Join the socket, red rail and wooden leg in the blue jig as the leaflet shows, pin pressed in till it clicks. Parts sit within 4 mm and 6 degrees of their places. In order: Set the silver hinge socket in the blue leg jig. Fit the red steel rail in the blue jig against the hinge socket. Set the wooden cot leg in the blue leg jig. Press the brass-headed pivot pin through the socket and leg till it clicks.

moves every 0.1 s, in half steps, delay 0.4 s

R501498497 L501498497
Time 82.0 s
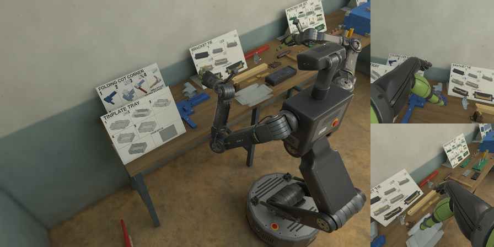C545 R621701606431567528544508589096t515488623i521606624m504606625r487607622l472604602e711700580 L516702541512555583581543459096t515512623i521394624m504394625r487393622l472396602e520760472

hold
R496500495497498503500
R489502489492496508500
R482506484486496512500
R475508478480494519500e504502498
R471508471476492525500e507500495
R466506465469492528500e508506499
R463506457460490534500e506508498
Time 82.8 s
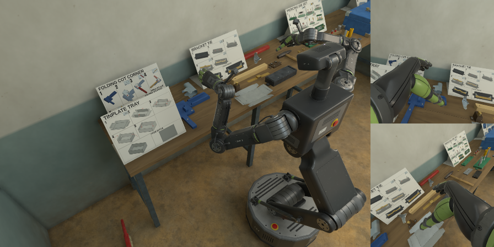C545 R620702605429566526543511590096t515488623i521606624m504606625r487607622l472604602e711701580 L517702541512555583581543459096t515512623i521394624m504394625r487393622l472396602e520760472

R458502451452492540500e510512498
R457492444442494544500e510512498
R459482439432494546500e509510496
R463470437425498549500e513510495
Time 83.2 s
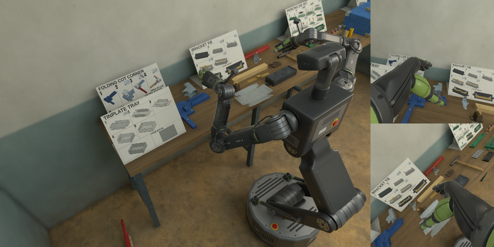C545 R613703599418556511535534587096t515488623i521606624m504606625r487607622l472604602e712701580 L517702541512555583581543459096t515512623i521394624m504394625r487393622l472396602e520760472

R466458440417500550500e513512495
R471442445406502550500e513510495
R479428455395504550500e513512495
R487416469388506549500e513512495
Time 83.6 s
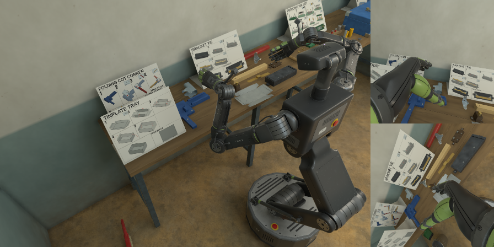C545 R604701587404527488513575565096t515488623i521606624m504606625r487607622l472604602e713703579 L516702541512555583581543459096t515512623i521394624m504394625r487393622l472396602e520760472

R497408488382506549500e514512492
R506404510377508547500
R516406532371506545500
R525412555367506545500
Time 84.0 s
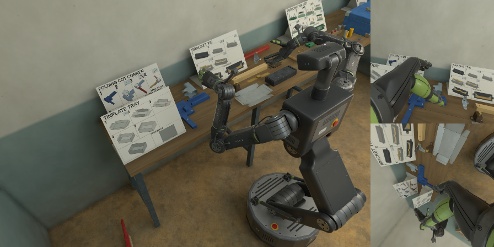C545 R597688575403481488481598503096t515488623i521606624m504606625r487607622l472604602e715705578 L516702541512555583581543459096t515512623i521394624m504394625r487393622l472396602e520760472

R531424569364504544500
R536436576365500546500
R541454583367500545500
R544476590371500543500
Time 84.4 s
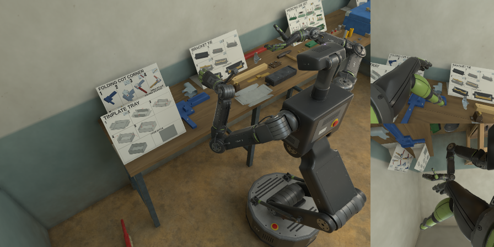C545 R598668579415454526451553431096t515488623i521606624m504606625r487607622l472604602e718708577 L517702541512555583581543459096t515512623i521394624m504394625r487393622l472396602e519760472

R545496592373500544500
R542516591376502545500
R542536584381504543500
R541550576387506541500
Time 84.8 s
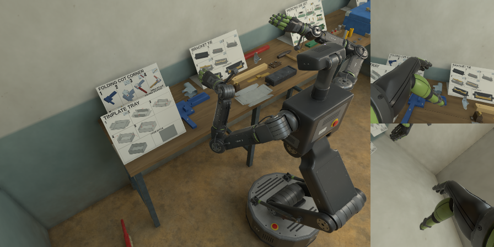C545 R606656597427477565449456427096t515488623i521606624m504606625r487607622l472604602e721709575 L516702541512555583581543459096t515512623i521394624m504394625r487393622l472396602e519760472

R540562564393510538500
R537572552400512535500
R536578539407514530500
R533576527414516527500
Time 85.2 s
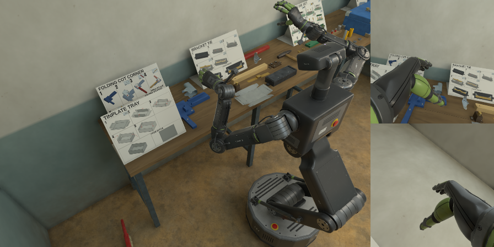C545 R615661617428517568473404496096t515488623i521606624m504606625r487607622l472604602e723711574 L517702541512555583581543459096t515512623i521394624m504394625r487393622l472396602e519760472

R528574516422518522500
R526570506432518518500
R525562498439516515500
R521554493448516511500
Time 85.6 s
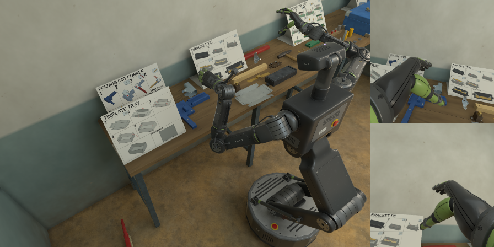C545 R623677628424543549500425566096t515488623i521606624m504606625r487607622l472604602e725712573 L517702541512555583581543459096t515512623i521394624m504394625r487393622l472396602e519760472

R518546490457514507500
R512536488466510506500
R511526489476508504500
R508516492483506501500
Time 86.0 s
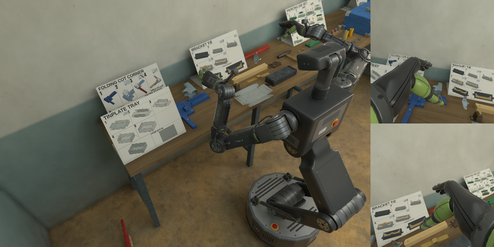C545 R628693630422553533519470593096t515488623i521606624m504606625r487607622l472604602e726713572 L517702541512555583581543459096t515512623i521394624m504394625r487393622l472396602e519760472

R504506494
R501500497498500501500
hold
hold
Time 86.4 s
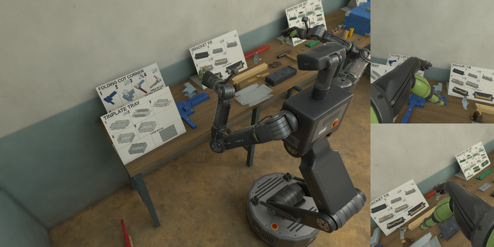C545 R632702628421556525528496596096t515488623i521606624m504606625r487607622l472604602e727713571 L517702541512555583581543459096t515512623i521394624m504394625r487393622l472396602e519760472

R500496496
B501501501
B504506507
B509513516
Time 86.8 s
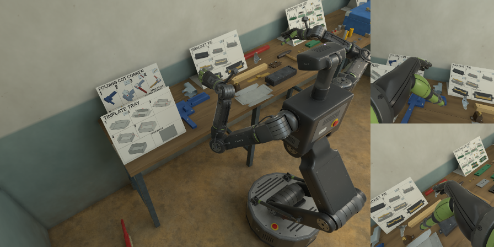C545 R632703627422557524529500596096t515488623i521606624m504606625r487607622l472604602e727713571 L517702541512555583581543459096t515512623i521394624m504394625r487393622l472396602e519760472

B514521527
B519529536
B523536544
B527542552
R497498499 B530548559
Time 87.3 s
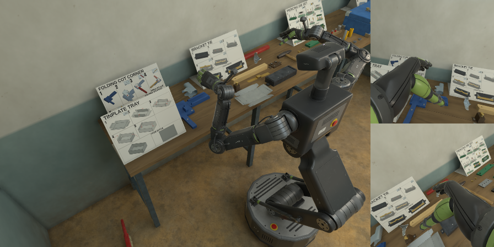C545 R627703627421557522527500596096t515488623i521606624m504606625r487607622l472604602e721713573 L513702538510555583581544461096t515512623i521394624m504394625r487393622l472396602e516760469

B533552564
B534556568
B536559571
B537560573
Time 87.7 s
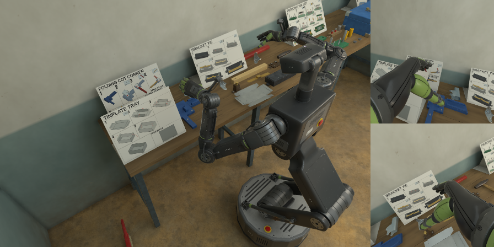C545 R589703624419557512515500599096t515488623i521606624m504606625r487607622l472604602e690713583 L487702522500555584586543472096t515512623i521394624m504394625r487393622l472396602e501761454

B537560574
B536560573
B535558570
B533554566
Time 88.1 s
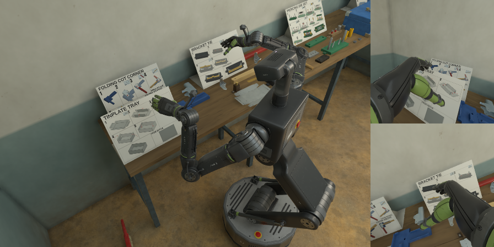C545 R532703611418557495495500600096t515488623i521606624m504606625r487607622l472604602e639713590 L453702490483555582590543489096t515512623i521394624m504394625r487393622l472396602e479760426

B531549561
B528544554
B524539547
B520532540
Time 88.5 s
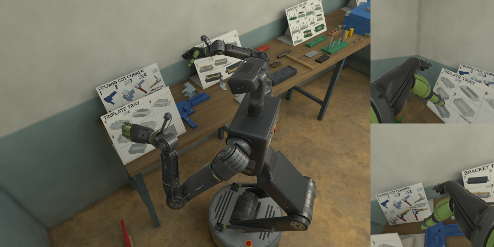C545 R474703583421557478473500596096t515488623i521606624m504606625r487607622l472604602e585713587 L423702449466555576590543509096t515512623i521394624m504394625r487393622l472396602e463760392

B516525531
B512517521
B506509511
hold
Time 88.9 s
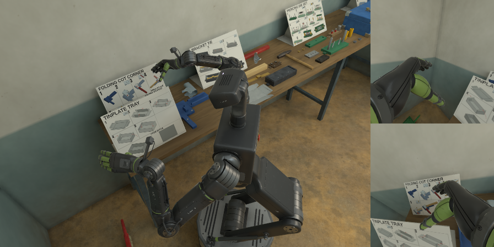C545 R435703554426557465458500591096t515488623i521606624m504606625r487607622l472604602e544713576 L407703413454555570587543524096t515512623i521394624m504394625r487393622l472396602e456760364

hold
hold
hold
hold
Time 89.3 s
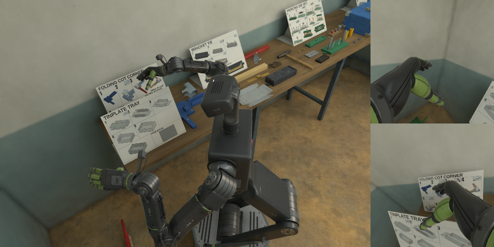C545 R421703539428557460451500587096t515488623i521606624m504606625r487607622l472604602e528713569 L403703396449555567585543530096t515512623i521394624m504394625r487393622l472396602e455760351

hold
hold
hold
R510498509499504498500t500505501i500495501m500494500r500494500l500496502
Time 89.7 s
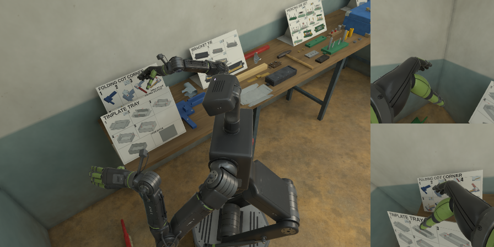C545 R422703541428557460452500587096t515488623i521606624m504606625r487607622l472604602e528713569 L404702398449555566585543530096t515512623i521394624m504394625r487393622l472396602e455760352

R517500519500510494500t500512501i500488501m500488500r500488500l500491505
R527506534497520488500t500512501i500487501m500488500r500488500
R537514547496526484500t500505500i500496500m500495500r500495500l501494503
R544526558497530482500t500501500r500496500
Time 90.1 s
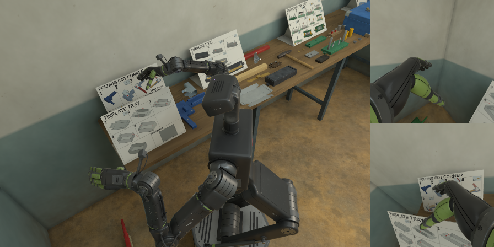C545 R421703540428557460451500587096t515488623i521606624m504606625r487607622l472604602e527713569 L403702397449555566585543530096t515512623i521394624m504394625r487393622l472396602e455760352

R544534559497532482500t500511501i500495500m500497500l500498501
R544538559496532480500t500503500i500497500
R544538559496532480500t500515500i500493501m500495500
R543540562496534480500t500496499i500501500m500499500
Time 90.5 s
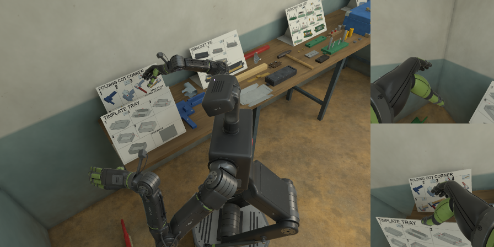C545 R426705548428562468463505593078t515500624i521593626m504594625r488594622l472595607e530713570 L403702397449555566585543530096t515512623i521394624m504394625r487393622l472396602e455760352

R543542560496534480500
R543542560496532480500
R543542560496532480500t500497500
R543544560498532479500
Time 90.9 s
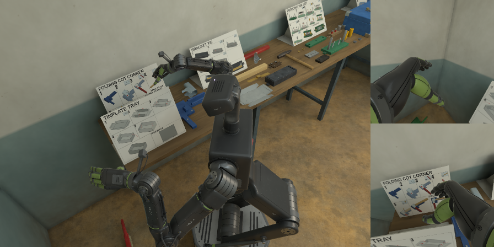C545 R436714562432571483487512598068t515507625i521590626m504591625r488592622l472593608e535714570 L403702397449555566585543530096t515512623i521394624m504394625r487393622l472396602e455760352

R543546560499532481500
R543546560497532482500
R543546560496532480500
R541546561496532480500
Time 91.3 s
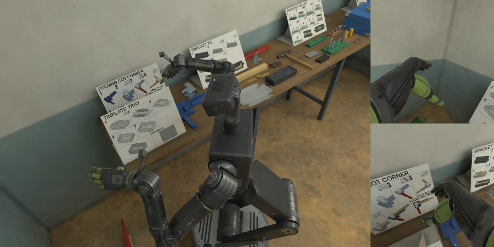C545 R445724576440580496513515598074t515502624i521591626m504591625r488592622l472593608e538714570 L403702397449555566585543530096t515512623i521394624m504394625r487393622l472396602e455760352

R541548561496532480500
R541550561496534480500
R541550561497534482500
R541550561497532482500
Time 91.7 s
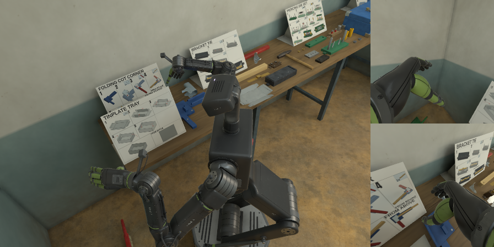C545 R455735590453588506538514591074t515502624i521591626m504591625r488592622l472593608e539715569 L403702397449555566585543530096t515512623i521394624m504394625r487393622l472396602e455760352

R543552562496532480500
R541554563498532479500
R541556561499532481500e468508501
R537558558497530482500e463506500
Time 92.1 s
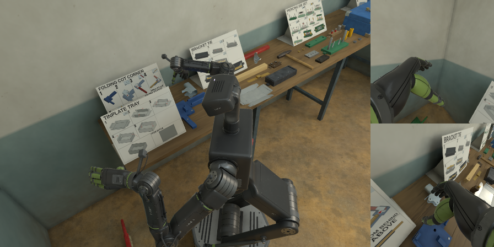C545 R464746604468594513561510579074t515502624i521591626m504591625r488592622l472593608e537716570 L403702397449555566585543530096t515512623i521394624m504394625r487393622l472396602e455760352

R535556553498528484500
R526544537499520487500
R516530522500512494500
R508514510
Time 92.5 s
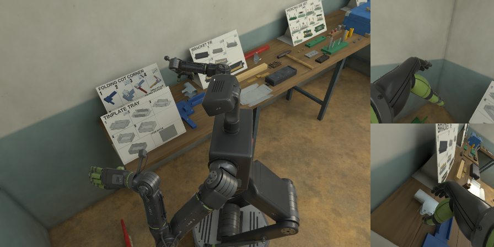C545 R473759618486598515579502562074t515502624i521591626m504591625r488592622l472593608e532718570 L403702398449555566585543530096t515512623i521394624m504394625r487393622l472396602e455760352

R504500500502502499500
hold
hold
hold
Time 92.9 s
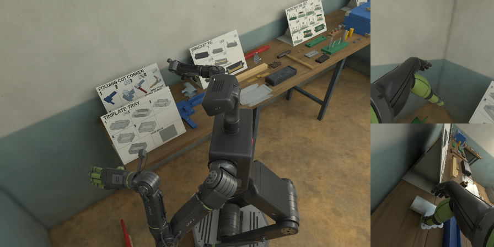C545 R479769627497599514587495549074t515502624i521591626m504591625r488592622l472593608e525721569 L403702398449555566585543530096t515512623i521394624m504394625r487393622l472396602e455760352

hold
hold
hold
R501494497
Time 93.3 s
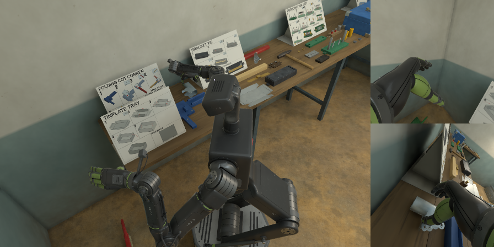C545 R479770627498599515588495548074t515502624i521591626m504591625r488592622l472593608e524721569 L403702397449555566585543530096t515512623i521394624m504394625r487393622l472396602e455760351

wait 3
R503510497t500505500i500496500m500495500r500495500l501496501
R504524498
R503542501500502500500i500496500l500497501
R501552502t500505500
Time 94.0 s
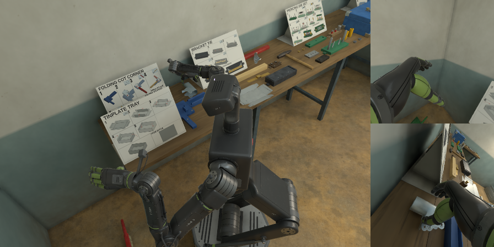C545 R479769627498599515588495548074t515502624i521591626m504591625r488592622l472593608e524721569 L403702397449555566585543530096t515512623i521394624m504394625r487393622l472396602e455760351

R500546500t500514500i500494500m500496500
R502530499t500499500i500499500m500501500
Rt500496500i500501500m500501500
R503500497t500493500
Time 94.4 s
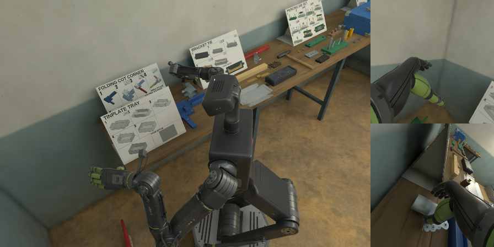C545 R479777627498599515588495547065t515507624i521587626m504586625r488587622l473590609e524722569 L403702397449555566585543530096t515512623i521394624m504394625r487393622l472396602e455760352

R501496497
hold
Rt500505500i500495500m500494500r500494500l500494500
Rt500511500i500489500m500488500r500488500l500488500
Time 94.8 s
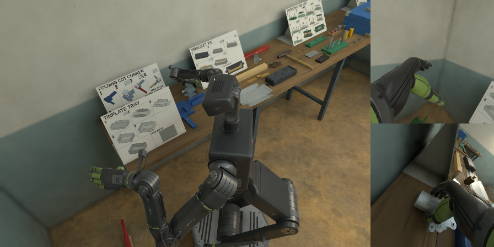C545 R479783627498599515588495547062t515509625i521585626m504586625r488587622l472589609e523724568 L403702398449555566585543530096t515512623i521394624m504394625r487393622l472396602e455760352

Rt500511500i500489500m500488500r500488500l500489500
Rt500510500i500489500m500489500r500489500l500490500
Rt500499500i500499500m500499500r500497500l500495500
Rt501513498i500494499m500498499
Rt501528494i500489497m500496498r500497499
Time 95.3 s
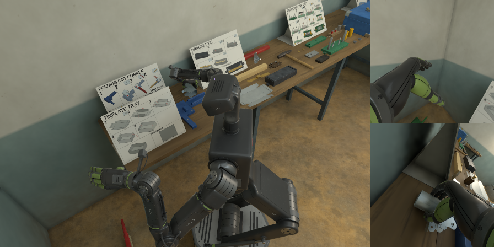C545 R479783627498599515588495547048t515515625i521578626m504578625r488578622l472579609e523724568 L403702398449555566585543530096t515512623i521394624m504394625r487393622l472396602e455760351

Rt502536489i499483495m500492497r500496499
Rt502534490i499483496l500498500
Rt501535489i500480495m500489497
Rt501534490i500479495l501497500
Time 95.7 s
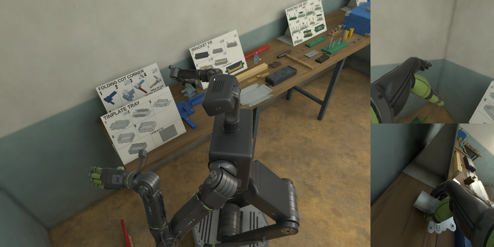C545 R479782627498599515588495547045t516515625i521575626m504575626r487575622l472573609e523724568 L403702397449555566585543530096t515512623i521394624m504394625r487393622l472396602e455760351

Rr501495499
Rt500534489m501489497
R501494497
R501484497
R501468497
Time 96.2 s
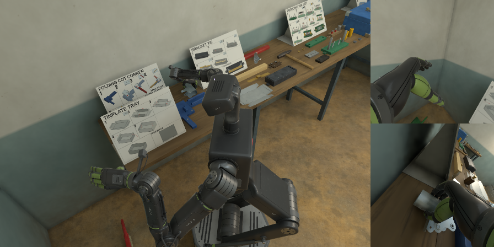C545 R479783627498599515588495547043t517518624i521575625m503575625r487575622l472573609e523724568 L403702397449555566585543530096t515512623i521394624m504394625r487393622l472396602e455760351

R502450495500496500500
R502440490500488500500
R499444483500478500500
R499460477498470501500t499535489
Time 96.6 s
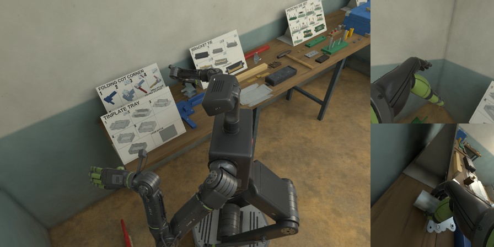C545 R479781627498599515588495547043t517517624i521575625m504575625r488574622l472573609e523724568 L403702398449555566585543530096t515512623i521394624m504394625r487393622l472396602e455760351

R498474475498464501500
R497482473500462500500
R495486474500462500500
R495486474498462501500
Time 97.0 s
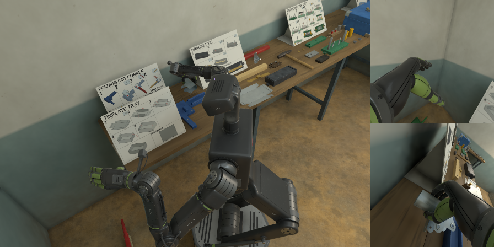C545 R479770625496599514582495557043t517517624i521575625m504575625r488574622l472573609e528721569 L403702397449555566585543530096t515512623i521394624m504394625r487393622l472396602e455760351

R497486473498462501500
R497488473498462501500t498534490
R497490473498462501500
R497490473499462503500
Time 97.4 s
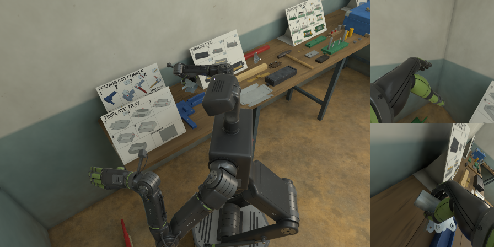C545 R478767620493599512563495578043t516517624i521575625m504575625r488574622l472573609e537718570 L403702398449555566585543530096t515512623i521394624m504394625r487393622l472396602e455760351

R497490473501462502500
R495490474500462500500
R495490474498462501500
R495490474498462501500e536496492
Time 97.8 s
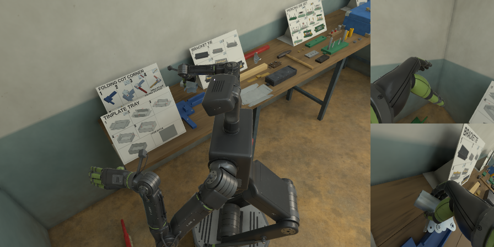C545 R477765614489599509538496592043t516517624i521575625m504575625r488574622l472573609e546715569 L403702397449555566585543530096t515512623i521394624m504394625r487393622l472396602e455760351

R497492473498462501500
R495490474499460503500
R496492476501462502500
R495492474500462500500
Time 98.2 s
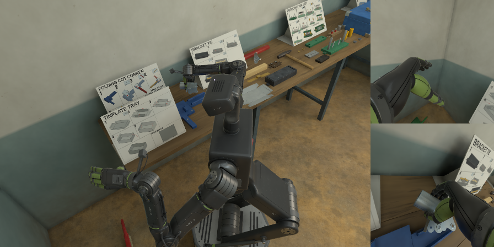C545 R476764609486599505511497599043t515517624i521575625m504575625r488574622l472573609e554713567 L403702397449555566585543530096t515512623i521394624m504394625r487393622l472396602e455760352

R495492474500462500500
R495492474498462501500
R495492474498462501500
R494492474501462502500
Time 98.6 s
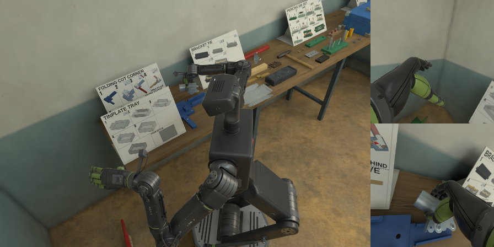C545 R474763604485599500482497598043t515517624i521575625m504575625r488574622l472573609e561712565 L403702397449555566585543530096t515512623i521394624m504394625r487393622l472396602e455760352

R495492474501462502500
R496494476498464501500
R498496486498478501500
R498496494500492500500
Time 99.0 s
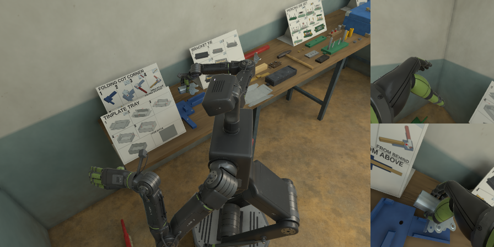C545 R473762598485599496455497589043t515517624i521575625m504575625r488574622l472573609e566710562 L403702397449555566585543530096t515512623i521394624m504394625r487393622l472396602e455760352

hold
hold
R499496487500484500500e506506498
R497494477500468500500e507508497
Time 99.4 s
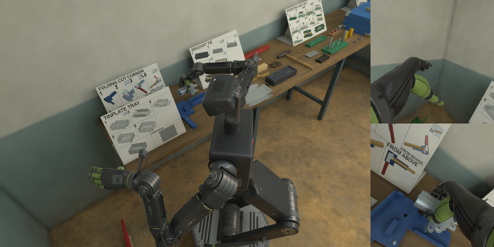C545 R472762595486599492437497578043t515517624i521575625m504575625r488574622l472573609e569709561 L403702397449555566585543530096t515512623i521394624m504394625r487393622l472396602e455760352

R495494474500462500500
R494494474498462501500
R494496474499462503500
R494496474501462502500
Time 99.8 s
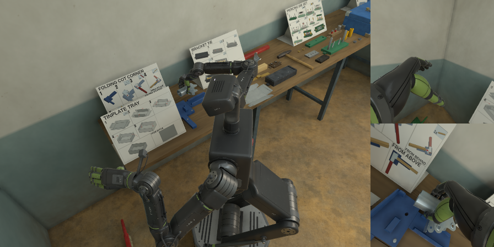C545 R472762593487599491431498572043t515517624i521575625m504575625r488574622l472573609e569709561 L403702397449555566585543530096t515512623i521394624m504394625r487393622l472396602e455760352

R495496474500462500500
R494494474500462500500t498535490i500481496
R494496474500462500500
R493498473500462500500
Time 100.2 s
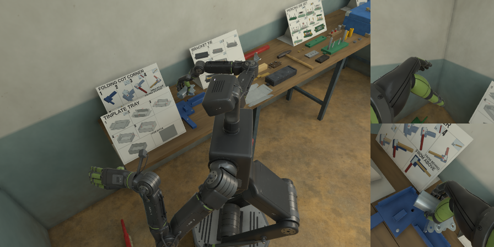C545 R471761588489599487414497550043t515517624i521575625m504575625r488574622l472573609e570710561 L403702397449555566585543530096t515512623i521394624m504394625r487393622l472396602e455760351

R493498473500462500500
R495496474500462500500
R495496474498460501500
R494498474498460501500
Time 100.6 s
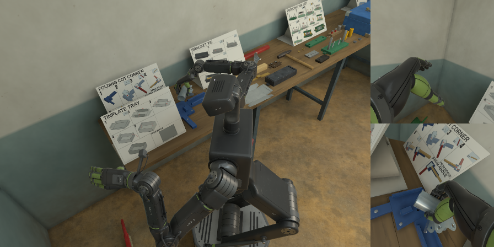C545 R469761582493599485403497524043t514517624i521574625m504575625r488574622l472573609e569712562 L403702397449555566585543530096t515512623i521394624m504394625r487393622l472396602e455760352

R494500474500462500500
R494500474500462500500
R495502472500462500500
R495504472500462500500
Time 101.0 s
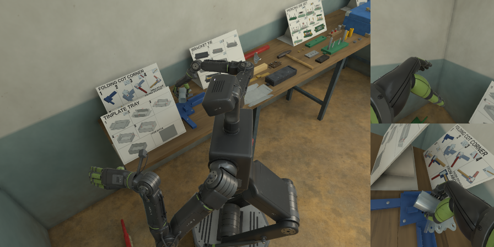C545 R468761577497598482400497495043t514516624i521574625m504574625r488574622l472573609e565713563 L403702397449555566585543530096t515512623i521394624m504394625r487393622l472396602e455760352

R494506474500464500500
R494508476498466501500
R497510482500476500500
R499508487500486500500
